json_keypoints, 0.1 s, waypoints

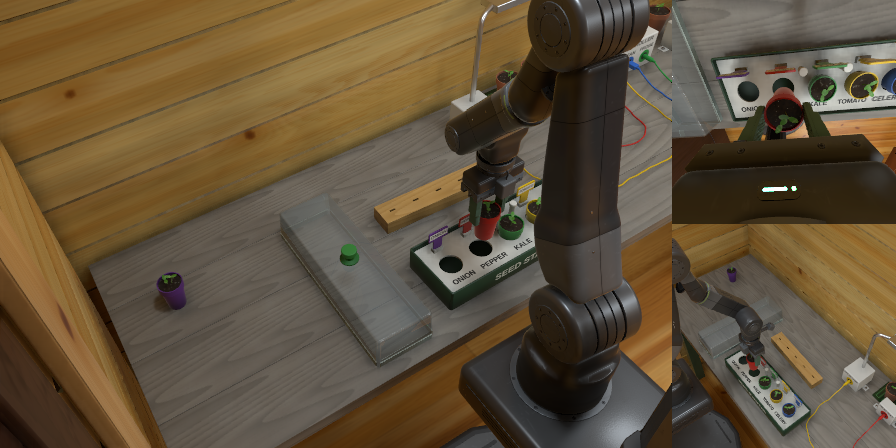R 380 -101 154, 0 0 -100, 1 -100 0, 52. Base. Camera -254 555 1077, 61 -31 -73, -51 -86 -6
{"arm": {"points": [380.4, -100.2, 273.7, 379.6, -64.4, 153.6, 380.7, -136.6, 153.8]}, "base": [0.0, 0.0, 0.000]}

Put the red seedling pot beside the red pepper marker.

{"arm": {"points": [380.8, -100.3, 250.9, 380.4, -65.2, 131.0, 381.0, -135.0, 130.9]}, "base": [0.1, 0.4, 0.000]}
